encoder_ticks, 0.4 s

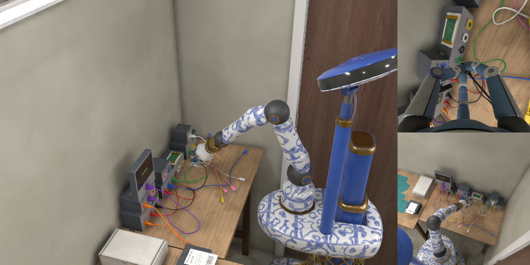R joints -32 16 -44 126 -28 2 -137, 561 -120 990, 62 -29 -73, -68 27 -68, 2, tips 0 -5 144, 11 3 146, -10 3 146. Torso joints 506. Base. Camera 140 1453 2189, 20 -82 -54, -98 -21 -4
1687,2229,1544,3477,1725,2068,495,2,0,-5,144,11,3,146,-10,3,146,506,0,0,2048

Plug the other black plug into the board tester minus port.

1916,2436,1662,3483,1648,1670,443,4,0,-3,143,-14,-2,130,14,-2,131,507,0,0,2048
